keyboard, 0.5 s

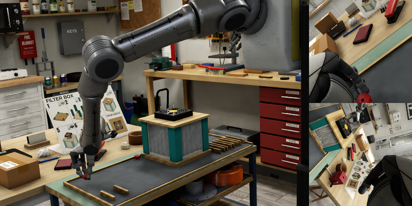R 406 185 2089, -39 82 41, -77 -4 -64, 25, tips 14 22 134, 16 80 135, 7 47 80, -11 43 71. L -300 556 1417, -2 100 1, 68 2 -74, 18, tips 15 -32 134, 26 -66 136, 6 -66 135, -11 -45 61. Base. Camera 617, -1 21 98, 100 7 0

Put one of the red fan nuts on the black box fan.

L> r10 s1 x15 thumb -1 -1 -1
